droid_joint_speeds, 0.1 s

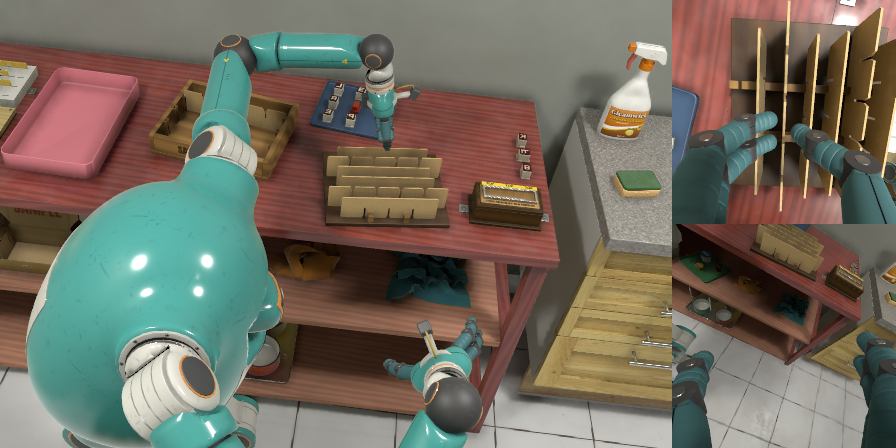R joints 68 52 -15 116 104 -80 36, 440 -54 1027, -2 80 -60, 86 32 40, 126, tips 0 -75 146, 12 74 147, -12 74 147. L joints -27 83 60 109 -89 90 -75, 347 560 943, 20 3 -98, 14 -99 0, 12, tips 0 15 146, 12 -14 146, -12 -14 146. Torso joints 413. Base. Camera 282 -751 1998, -2 70 -72, 99 9 7

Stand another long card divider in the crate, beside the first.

[0.00, 0.00, 0.00, 0.00, 0.00, 0.00, 0.00, 0.00, 0.000, 0.000, 0.000, 0.000, 0.000, 0.000, 0.000, 0.000, 0.000, 0.01, 0.01, -0.23, 0.00, -0.07, -0.21, 0.01, 0.90, 0.000, 0.000, 0.000, 0.000, 0.000, 0.000, 0.000, 0.000, 0.000, 0.000, 0.000, 0.000, 0.00]
